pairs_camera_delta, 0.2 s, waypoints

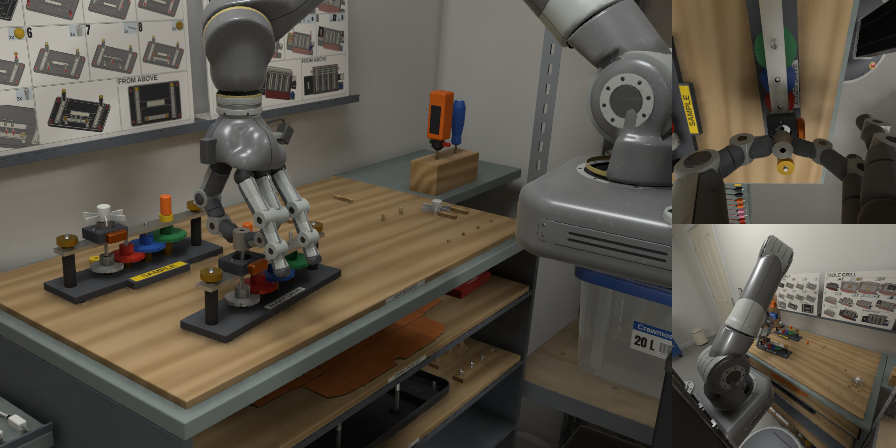R -128 24 1081, -1 95 30, 78 20 -60, 18, tips 0 -24 158, 30 101 173, 0 18 160, -30 101 173. Base. Camera 1375, 4 -95 -32

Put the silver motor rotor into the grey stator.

position x=+0 y=+14 z=+5 grip=-14 thumb thumb_x=+0 thumb_y=+2 thumb_z=-1 index index_x=+0 index_y=+1 index_z=+0 middle middle_x=+0 middle_y=-4 middle_z=-2 ring ring_x=+0 ring_y=+0 ring_z=+0 | base forward=+0 left=+0 turn_left=+0.0
